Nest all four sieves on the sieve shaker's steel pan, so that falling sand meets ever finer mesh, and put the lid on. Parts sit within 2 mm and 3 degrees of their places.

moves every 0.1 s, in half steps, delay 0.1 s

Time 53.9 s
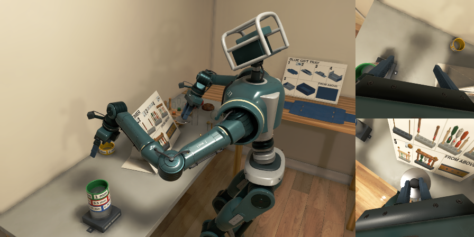C527 R507665569455588488475500597023e543642647 L417666505456588518538500593104e490646447

B500533456
B500535454
B500536452
B500537451
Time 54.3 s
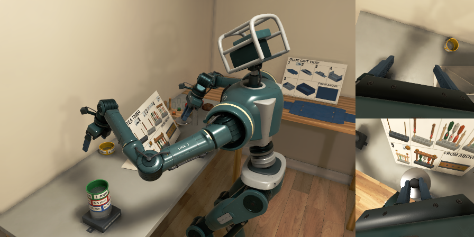C527 R507665566454588495489500599023e553642638 L409666516459588524551500586104e472646447

B500537450
B500537451
B500537452
B499536453
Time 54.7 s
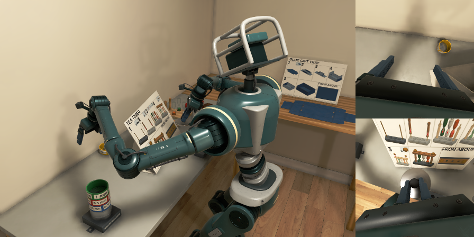C527 R506665563453588502504500600023e562642627 L401666528463588530563500577104e454646451

B499534455
B500532458
B500530460
B500528463
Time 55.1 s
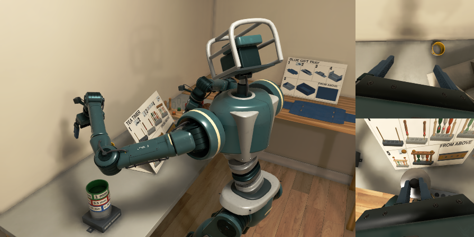C527 R505665560454588508518500598023e569642616 L396666540468588535573500568104e438646456

B500525467
B500521472
B499517476
B499514481
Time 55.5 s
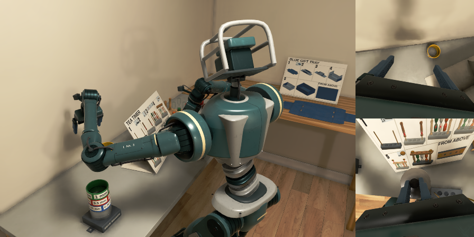C527 R504665559455588512527500596023e573642608 L394666548471588537579500561104e428646461

B500511486
B500507491
hold
hold
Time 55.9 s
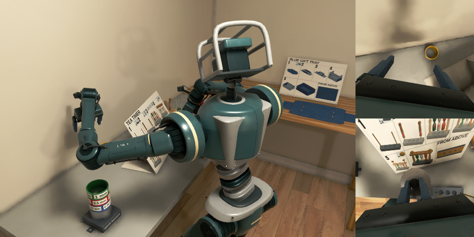C527 R503665558455588514530500596023e574642605 L393666551472588538581500559104e424646462

hold
hold
hold
L503514513500504500500
L508532527500508500500
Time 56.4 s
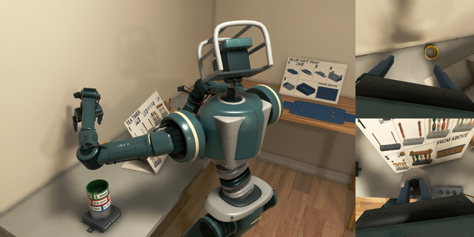C527 R503665558455588514529500596023e574642606 L393666551472588539581500559104e424647463

L512550544500512500500
L515558559502518500500
L518564566502522500500
L519566568501524502500
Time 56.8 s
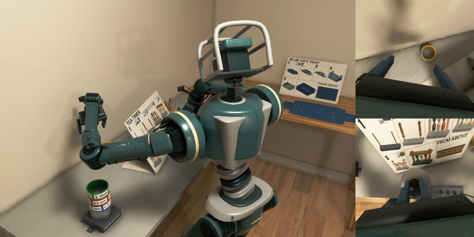C527 R503665558455588514530500596023e574642605 L396678562477588542587500549104e426652471

L519564568501524502500
L520566566502524500500
L519568562502524500500
L516568555501520502500
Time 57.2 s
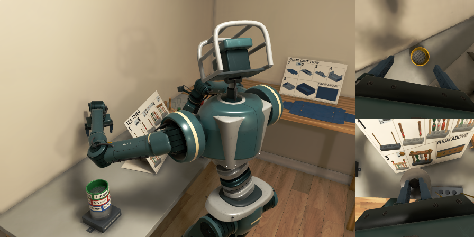C527 R503665558455588514530500596023e574642605 L400692577485587546595500532104e430657482

L511564540501514502500
L507556524502510500500
L502542511
L501530502
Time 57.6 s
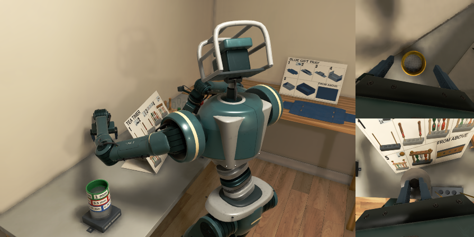C527 R503665558455588514530500596023e574642605 L402706585489587548598501522104e434661488

L500516498
hold
hold
L498512500
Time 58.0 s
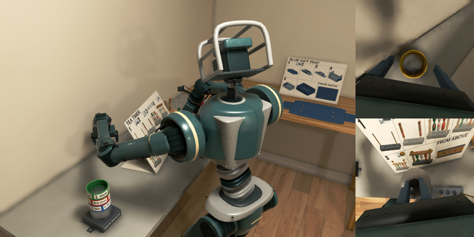C527 R503665558455588514529500596023e574642605 L403709585489587548598501522104e434662487

L498528500
L500540500
L500544500500500500485
L500536500
